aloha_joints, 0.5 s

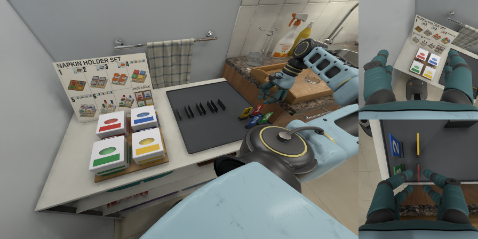R joints 81 120 -79 74 106 -98 -19, 176 -681 126, 10 20 -97, 90 -43 0, 19, tips 18 -18 131, 19 18 131, -19 18 131, -19 -18 131. L joints 164 -4 -121 33 -41 100 -56, 445 30 610, 64 -7 -77, -4 -100 6, 112, tips 19 66 131, 19 -66 131, -19 -66 131, -19 66 131. Torso joints 608. Base. Head -41 49. Camera 110 -55 505, 49 -43 -75, -66 -75 0
[2.858, -0.075, -2.113, 0.584, -0.722, 1.746, -0.972, 1.00, 0.019, 0.066, 0.131, 0.019, -0.066, 0.131, -0.019, -0.066, 0.131, -0.019, 0.066, 0.131, 1.412, 2.090, -1.381, 1.288, 1.845, -1.713, -0.330, 0.17, 0.018, -0.018, 0.131, 0.019, 0.018, 0.131, -0.019, 0.018, 0.131, -0.019, -0.018, 0.131, 0.608, 0.000, 0.000, 0.000, -0.721, 0.850]

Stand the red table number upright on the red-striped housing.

[2.858, -0.075, -2.113, 0.585, -0.721, 1.745, -0.971, 1.00, 0.019, 0.066, 0.131, 0.019, -0.066, 0.131, -0.019, -0.066, 0.131, -0.019, 0.066, 0.131, 1.435, 2.095, -1.518, 1.322, 1.865, -1.595, -0.336, 0.18, 0.019, -0.017, 0.131, 0.019, 0.018, 0.131, -0.019, 0.018, 0.131, -0.019, -0.018, 0.131, 0.608, 0.000, 0.000, -0.001, -0.721, 0.850]
